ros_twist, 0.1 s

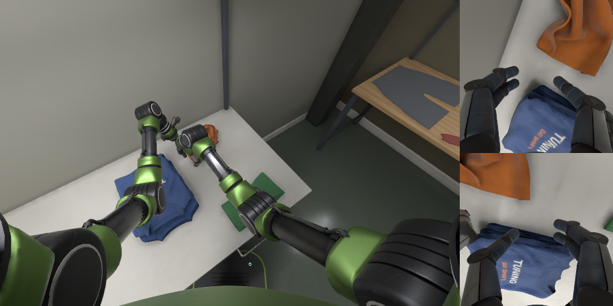R 559 189 939, 0 0 -100, -54 -84 1, 55, tips 0 -37 146, 12 36 147, -12 35 146. L 667 291 942, 32 13 -94, -50 -82 -28, 55, tips 0 37 145, 12 -36 146, -12 -36 147. Base. Head 0 57. Camera 106 7 1705, 54 0 -84, 0 -100 0

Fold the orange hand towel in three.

right_twist: {linear: {x: 0.000, y: 0.000, z: 0.000}, angular: {x: 0.00, y: 0.00, z: 0.00}}
right_gripper: {position: 0.056}
right_thumb: {thumb_x: 0.000, thumb_y: 0.000, thumb_z: 0.000}
right_index: {index_x: 0.000, index_y: 0.000, index_z: 0.000}
right_middle: {middle_x: 0.000, middle_y: 0.000, middle_z: 0.000}
left_twist: {linear: {x: -0.001, y: -0.003, z: 0.002}, angular: {x: 0.00, y: 0.00, z: 0.00}}
left_gripper: {position: 0.056}
left_thumb: {thumb_x: 0.000, thumb_y: 0.000, thumb_z: 0.000}
left_index: {index_x: 0.000, index_y: 0.000, index_z: 0.000}
left_middle: {middle_x: 0.000, middle_y: 0.000, middle_z: 0.000}
cmd_vel: {linear: {x: 0.075, y: 0.162}, angular: {z: -0.35}}
head: {pan: 0.00, tilt: 0.00}
